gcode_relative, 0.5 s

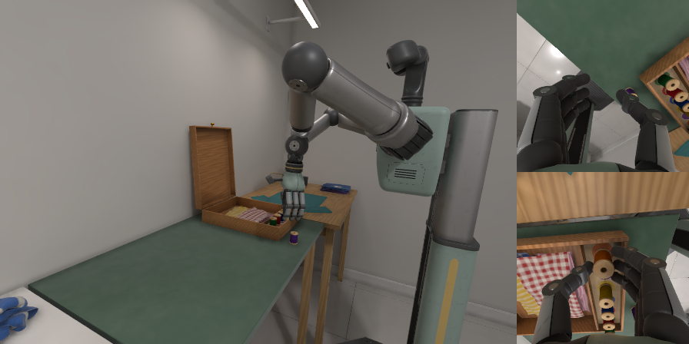R 500 -127 90, 0 0 -100, -100 -2 0, 27, tips 0 -22 145, 23 21 147, 0 23 147, -23 19 146. L 382 239 162, 4 3 -100, 67 -74 0, 40, tips 0 29 145, 23 -27 146, 0 -28 146, -23 -28 147. Base. Camera 101 1031 437, 45 -88 -16, -88 -46 5

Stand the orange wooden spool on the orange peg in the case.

T1 G91 G1 X-0.7 Y0.0 Z-9.6 A0.0 B0.0 C0.0 S12.0
T1 M100 (index) 0.0 -1.1 -0.1
T1 M100 (middle) 0.0 -1.8 -0.1
T1 M100 (ring) 0.0 -1.2 0.0
T2 G91 G1 X0.0 Y0.0 Z0.0 A0.0 B0.0 C0.0 S40.0
